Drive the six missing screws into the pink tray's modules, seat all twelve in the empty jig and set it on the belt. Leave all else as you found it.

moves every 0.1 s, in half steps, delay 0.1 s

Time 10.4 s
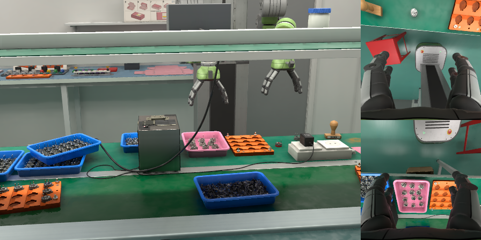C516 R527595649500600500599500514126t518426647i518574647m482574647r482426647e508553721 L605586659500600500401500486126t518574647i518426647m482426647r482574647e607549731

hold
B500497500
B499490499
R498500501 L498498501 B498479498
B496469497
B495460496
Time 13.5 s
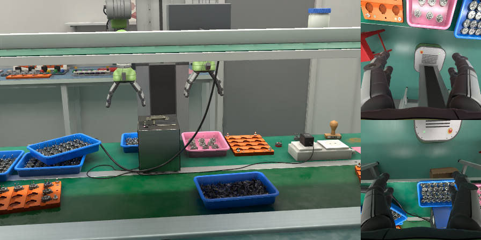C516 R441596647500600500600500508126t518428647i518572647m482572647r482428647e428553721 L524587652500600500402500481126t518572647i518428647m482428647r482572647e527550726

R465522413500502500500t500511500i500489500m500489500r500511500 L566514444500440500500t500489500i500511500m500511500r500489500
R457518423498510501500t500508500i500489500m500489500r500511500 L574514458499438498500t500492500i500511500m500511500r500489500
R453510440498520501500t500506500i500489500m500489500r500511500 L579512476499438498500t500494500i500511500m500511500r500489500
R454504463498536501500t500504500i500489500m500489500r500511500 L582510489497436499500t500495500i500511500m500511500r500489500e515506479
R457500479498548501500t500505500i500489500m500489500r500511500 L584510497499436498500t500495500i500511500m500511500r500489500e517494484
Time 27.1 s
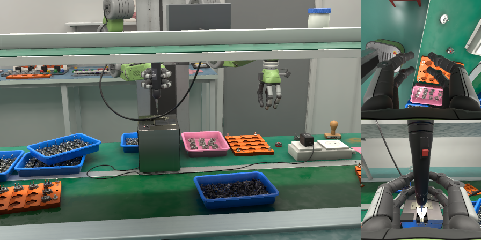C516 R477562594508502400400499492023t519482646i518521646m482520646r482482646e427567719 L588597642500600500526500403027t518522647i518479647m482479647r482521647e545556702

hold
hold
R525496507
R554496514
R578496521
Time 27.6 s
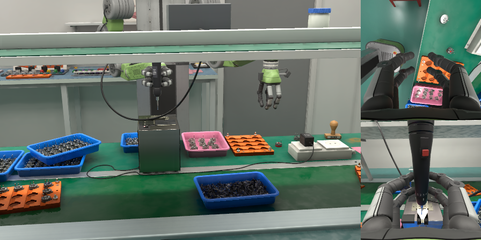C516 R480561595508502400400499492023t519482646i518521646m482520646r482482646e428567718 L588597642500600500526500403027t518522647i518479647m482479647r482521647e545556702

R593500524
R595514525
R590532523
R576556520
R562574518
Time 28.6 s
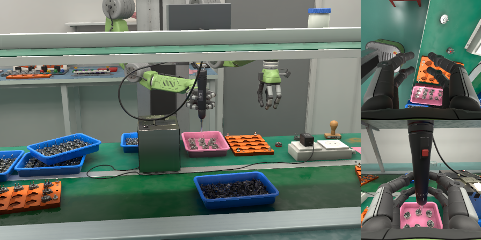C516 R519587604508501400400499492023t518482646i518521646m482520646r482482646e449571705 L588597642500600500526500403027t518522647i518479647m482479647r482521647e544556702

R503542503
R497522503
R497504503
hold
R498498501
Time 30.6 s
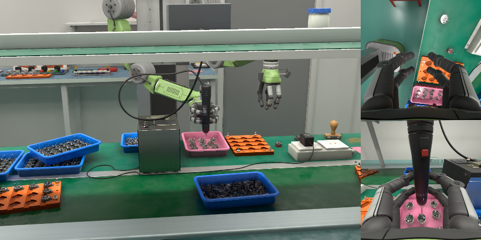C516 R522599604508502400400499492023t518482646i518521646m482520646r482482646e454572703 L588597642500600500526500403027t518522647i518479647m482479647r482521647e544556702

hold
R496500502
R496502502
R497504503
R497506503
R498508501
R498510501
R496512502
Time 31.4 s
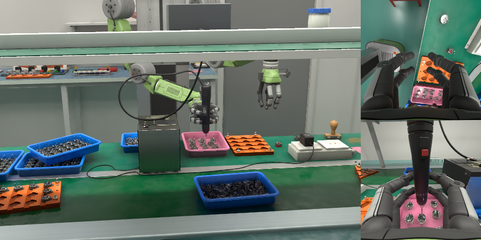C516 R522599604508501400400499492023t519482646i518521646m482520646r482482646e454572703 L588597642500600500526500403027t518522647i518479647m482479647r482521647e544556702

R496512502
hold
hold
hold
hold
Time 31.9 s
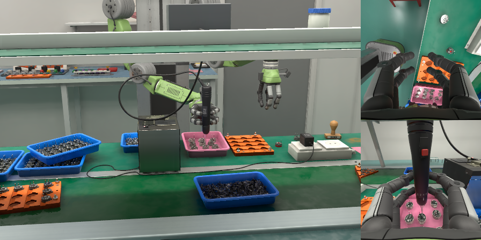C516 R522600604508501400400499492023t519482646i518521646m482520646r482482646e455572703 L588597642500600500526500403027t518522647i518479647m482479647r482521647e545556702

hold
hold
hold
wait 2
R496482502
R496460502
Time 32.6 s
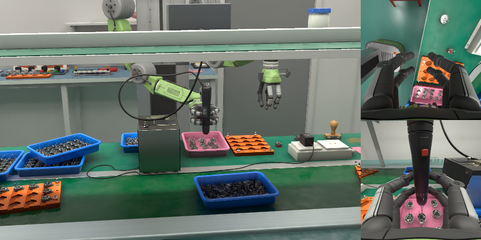C516 R522600604508502400400499492023t519482646i518521646m482520646r482482646e455572703 L588597642500600500526500403027t518522647i518479647m482479647r482521647e545556702

R496436500
R485430500
R468422496
R453416492
R446414490
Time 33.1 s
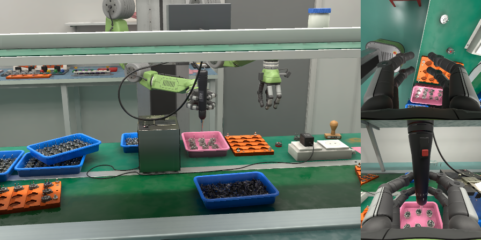C516 R517583603508502400400499492023t518482646i518521646m482520646r482482646e448571706 L588597642500600500526500403027t518522647i518479647m482479647r482521647e544555702

R444414491
R439420489
R430430488
R418452485
R408474482
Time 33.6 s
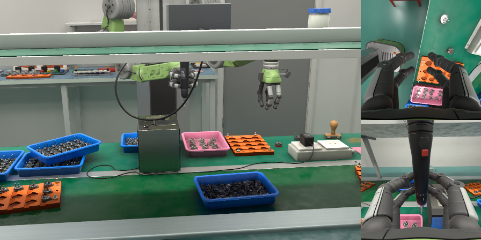C516 R500563599509502400400499491023t518482646i518521646m482520646r482482646e437568711 L588597642500600500526500403027t518522647i518479647m482479647r482521647e545555702

R403488482
R407496485
R433512489
R463524494
R485518500
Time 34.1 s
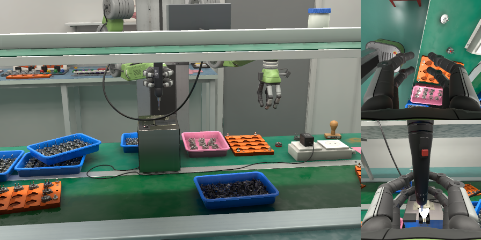C516 R478563595509502400400499491023t518482646i518521646m482520646r482482646e428567719 L588597642500600500526500403027t518522647i518479647m482479647r482521647e545555702

hold
hold
R499498503
hold
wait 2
R498508501
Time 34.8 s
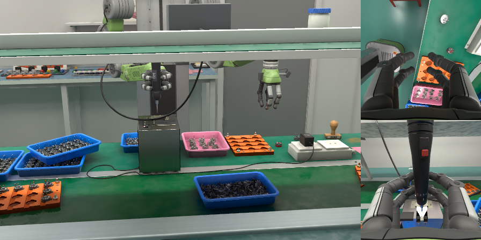C516 R477565594508502400400499492023t518482646i518521646m482520646r482482646e427568720 L588597642500600500526500403027t518522647i518479647m482479647r482521647e545556702

R498516501502500499500
R498514501
R498508501
R497506503
R497506503
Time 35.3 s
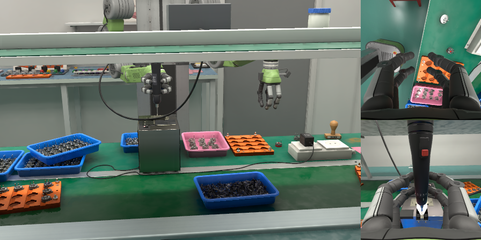C516 R477568594508503400400499492023t518482646i518521646m482520646r482482646e427569719 L588597642500600500526500403027t518522647i518479647m482479647r482521647e545556702

hold
R499498503
R499484503
R498468501
R498460501
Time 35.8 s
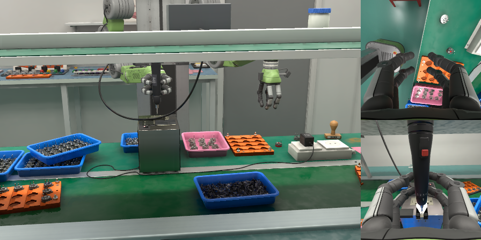C516 R477568594508503400400499492023t518482646i518521646m482520646r482482646e427569719 L588597642500600500526500403027t518522647i518479647m482479647r482521647e545556702

R499462503
R499476503
R499490503
hold
hold
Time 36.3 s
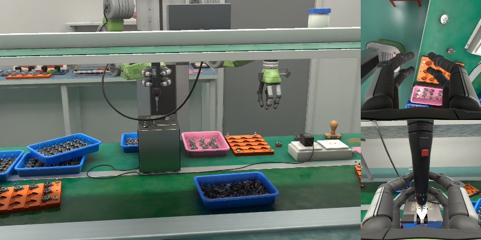C516 R477561594508503400400499492023t518482646i518521646m482520646r482482646e427567719 L588597642500600500526500403027t518522647i518479647m482479647r482521647e545556702

R523496508
R550496516
R575496523
R589500526
R591508527
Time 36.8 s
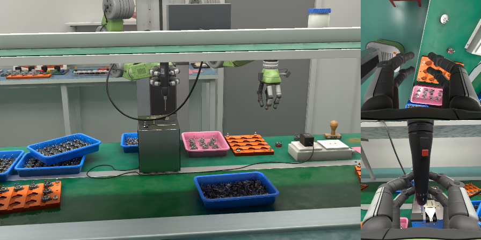C516 R487561597508503400400499492023t518482646i518521646m482520646r482482646e430567716 L588597642500600500526500403027t518522647i518479647m482479647r482521647e544556702

R589522526
R581538522
R574554521
R567566520
R562570519
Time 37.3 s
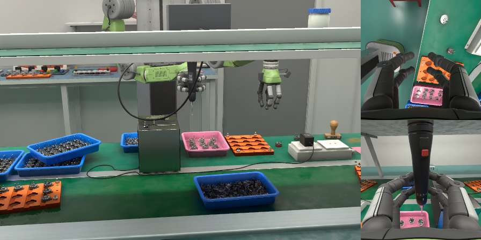C516 R511570603508503400400499492023t518482646i518521646m482520646r482482646e442569708 L588597642500600500526500403027t518522647i518479647m482479647r482521647e544556702

R562570518
R559566516
R543560514
R526552511
R509546505
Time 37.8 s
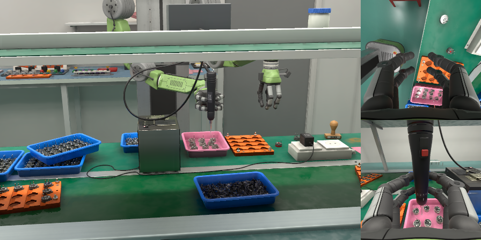C516 R528589607508502400400499492023t518482646i518521646m482520646r482482646e456570704 L589597642500600500526500403027t518522647i518479647m482479647r482521647e544556702

R501538502
R497522503
hold
hold
R498496501
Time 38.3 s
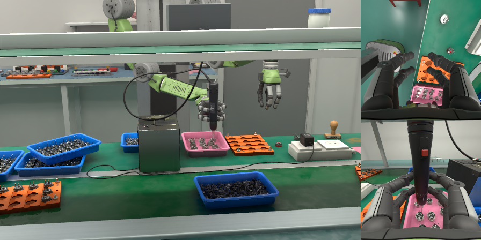C516 R529598607508503400400499492023t518482646i518521646m482520646r482482646e459570703 L588597642500600500526500403027t518522647i518479647m482479647r482521647e544556702

hold
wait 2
R497500503
R497502503t500532484i501452466m501453469
R498502501
R498500501
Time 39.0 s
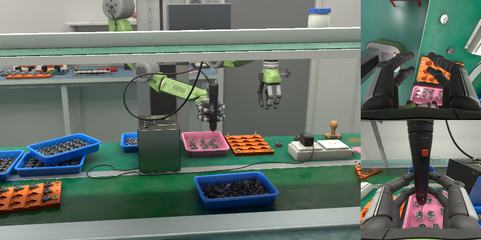C516 R529598607508503400400499492023t518481646i518521646m482520646r482482646e459570703 L588597642500600500526500403027t518522647i518479647m482479647r482521647e544556702

hold
R499498503
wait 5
R496498502
R497500503
R499502503
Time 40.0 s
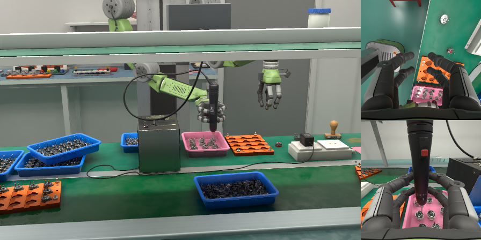C516 R529599607508503400400499492023t518481646i518521646m482520646r482482646e459570702 L588597642500600500526500403027t518522647i518479647m482479647r482521647e544556702

R499504503
R496506502
R496508502
R496508502
R497510503
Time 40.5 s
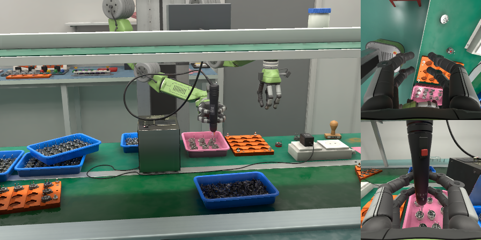C516 R529599607508502400400499492023t518481646i518521646m482520646r482482646e460570702 L588597642500600500526500403027t518522647i518479647m482479647r482521647e544556702

R497510503
R494510502
R494510502
hold
hold
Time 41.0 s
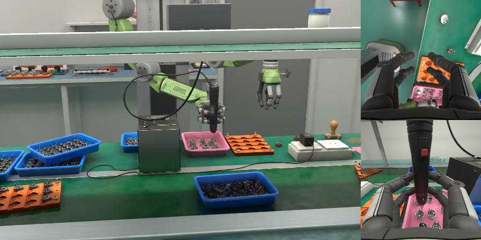C516 R529600607508502400400499492023t519481646i518521646m482520646r482482646e460570702 L588597642500600500526500403027t518522647i518479647m482479647r482521647e545556702

hold
hold
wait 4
R496480502
R496456502
R490434498
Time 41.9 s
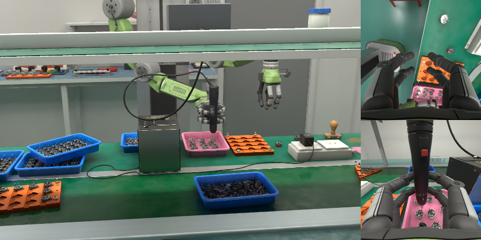C516 R529600608508503400400499492023t518481646i518521646m482520646r482482646e459570702 L588597642500600500526500403027t518522647i518479647m482479647r482521647e544556702

R474430496
R453422492
R436420488 L497498503
R431418486
R430418484
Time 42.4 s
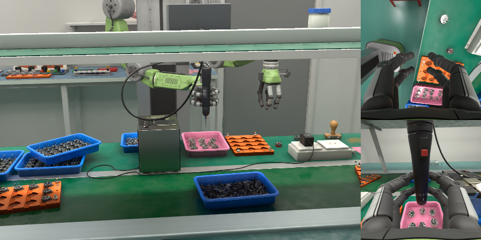C516 R520581605509503400400499491023t518481646i518521646m482520646r482482646e448570706 L588597642500600500526500403027t518522647i518479647m482479647r482521647e544556702

R426424483
R421432481
R412450481
R402470478
R399486477
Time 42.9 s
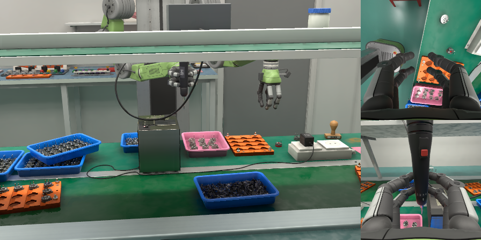C516 R499562600509503400400499491023t518481646i518521646m482520646r482482646e435567712 L588597642500600500526500403027t518522647i518479647m482479647r482521647e544556702

R404496478
R428514485
R458526494
R480518500
R494504500
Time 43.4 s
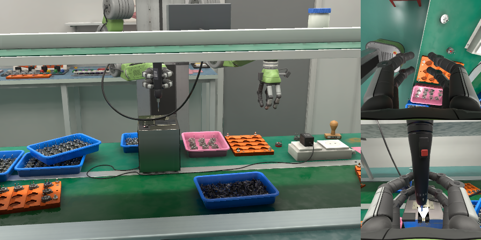C516 R478564594509503400400499491023t518481646i518521646m482520646r482482646e427567719 L588597642500600500526500403027t518522647i518479647m482479647r482521647e544556702

hold
hold
hold
hold
hold
R499506503
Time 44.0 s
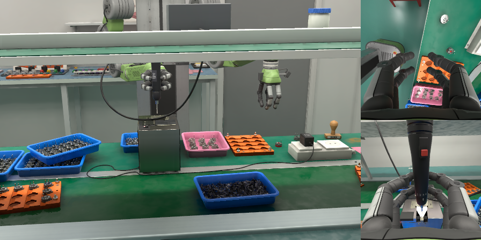C516 R477565594508503400400499492023t518481646i518521646m482520646r482482646e427568719 L588597642500600500526500403027t518522647i518479647m482479647r482521647e544556702

R499516503498500501500
R499514503
R499508503
R497506503
R497506503
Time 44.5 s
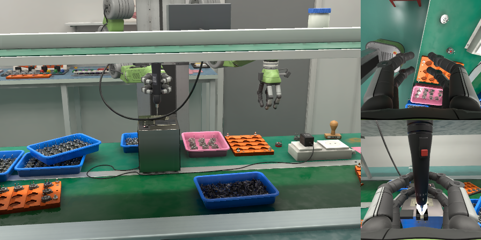C516 R477568594508502400400499492023t518481646i518521646m482520646r482482646e427569719 L588597642500600500526500403027t518522647i518479647m482479647r482521647e544556702

hold
R499498503
R499484503
R498468501
R498460501
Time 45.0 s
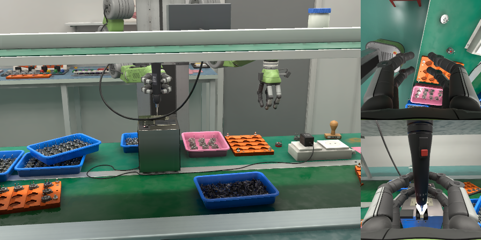C516 R477567594508502400400499492023t518481646i518521646m482520646r482482646e427569720 L588597642500600500526500403027t518522647i518479647m482479647r482521647e544556702

R499464503
R500476504
hold
Ri501453467r501544471
hold
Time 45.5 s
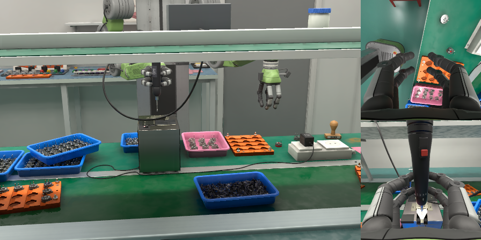C516 R478561594508502400400499492023t518481646i518521646m482520646r482482646e427567719 L588597642500600500526500403027t518522647i518479647m482479647r482521647e544556702

R502498504
R522496517
R548496532
R572496543
R587500552
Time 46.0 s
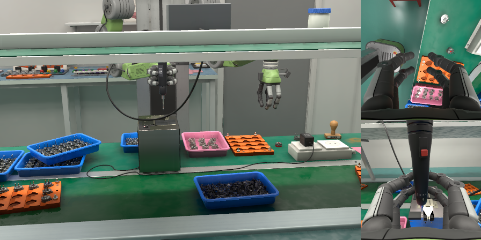C516 R485561599508502400400499492023t518481646i518521646m482520646r482482646e428567719 L588597642500600500526500403027t518522647i518479647m482479647r482521647e544556702

R592506555
R590520553
R582538550
R576554546
R572562543
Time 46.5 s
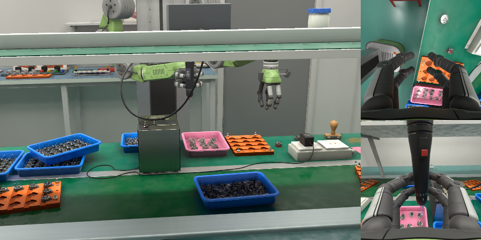C516 R509568613508502400400499492023t518481646i518521646m482520646r482482646e436569713 L588597642500600500526500403027t518522647i518479647m482479647r482521647e544556702

R570566542
R570566542
R567566541
R553562534
R536556524
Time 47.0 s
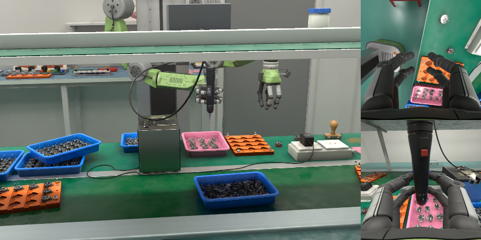C516 R529587624508502400400499492023t518481646i518521646m482520646r482482646e450570710 L588597642500600500526500403027t518522647i518479647m482479647r482521647e544556702

R516550513
R504542505
R498524501
hold
hold
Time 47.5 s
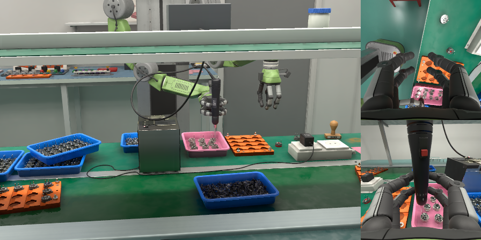C516 R533598626508502400400499492023t518481646i518521646m482520646r482482646e458571709 L588597642500600500526500403027t518522647i518479647m482479647r482521647e544556702

hold
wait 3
R497500503
R497502503
R499502503
R499502503
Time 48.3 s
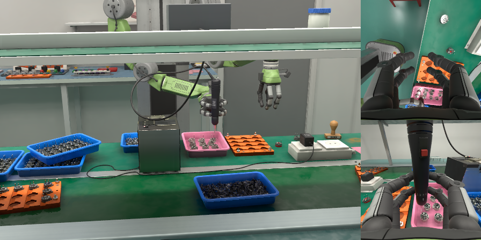C516 R532598626508502400400499492023t518481646i518521646m482520646r482482646e457571709 L588597642500600500526500403027t518522647i518479647m482479647r482521647e544556702

hold
hold
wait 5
R498500501
R498502501
R497502503
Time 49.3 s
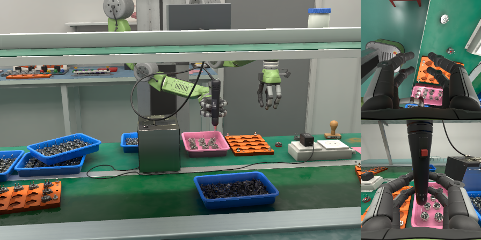C516 R533599626508502400400499492023t518481646i518521646m482520646r482482646e458571709 L588597642500600500526500403027t518522647i518479647m482479647r482521647e544556702

R497504503
hold
R496506502
R496508502
R496510502
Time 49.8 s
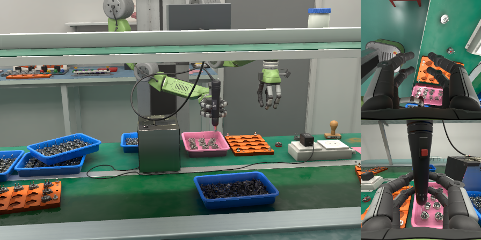C516 R533599626508502400400499492023t519481646i518521646m482520646r482482646e458571709 L588597642500600500526500403027t518522647i518479647m482479647r482521647e544556702

R496510502
R496510502
hold
hold
hold
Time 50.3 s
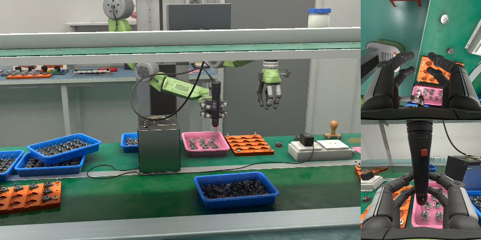C516 R533600626508502400400499492023t519481646i518521646m482520646r482482646e459571709 L588597642500600500526500403027t518522647i518479647m482479647r482521647e544556702

hold
hold
hold
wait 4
R496482502
R496458500
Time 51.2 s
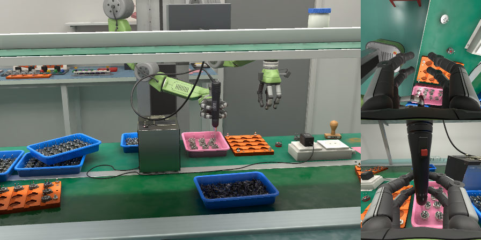C516 R533600626508502400400499492023t519481646i518521646m482520646r482482646e459571709 L588597642500600500526500403027t518522647i518479647m482479647r482521647e544556702

R491436495
R477434492
R457432481
R439432469
R433430463
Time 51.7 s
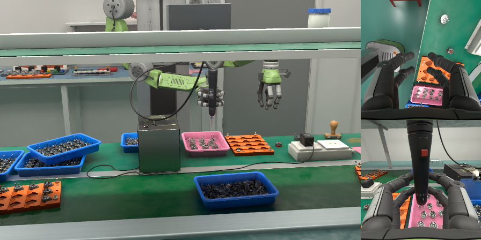C516 R528586623508503400400499492023t518481646i518521646m482520646r482482646e450571710 L588597642500600500526500403027t518522647i518479647m482479647r482521647e544556702

R432430461
R431430464
R431432464
R427440461
R419452458
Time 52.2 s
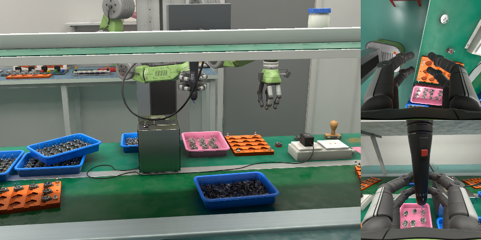C516 R509568613509503400400499491023t518481646i518521646m482520646r482482646e437569713 L588597642500600500526500403027t518522647i518479647m482479647r482521647e544556702

R414470456
R412484455
R412492455
R417500457
R439514469
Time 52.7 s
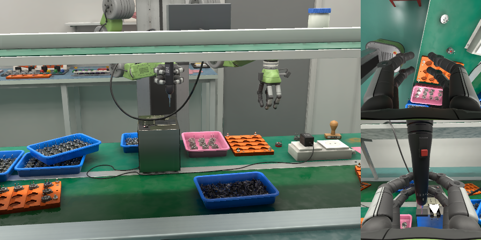C516 R486561599509503400400499491023t518481646i518521646m482520646r482482646e428567718 L588597642500600500526500403027t518522647i518479647m482479647r482521647e544556702

R464524482
R484518494
hold
hold
hold
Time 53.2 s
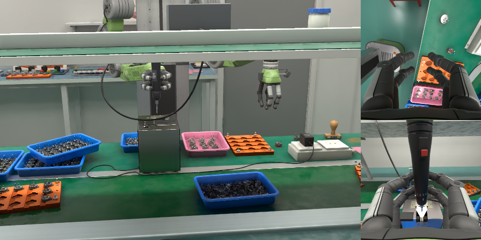C516 R477565594508502400400499492023t518481646i518521646m482520646r482482646e427568720 L588597642500600500526500403027t518522647i518479647m482479647r482521647e544556702

hold
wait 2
R499508503
R499516503
R499514503
R496510502
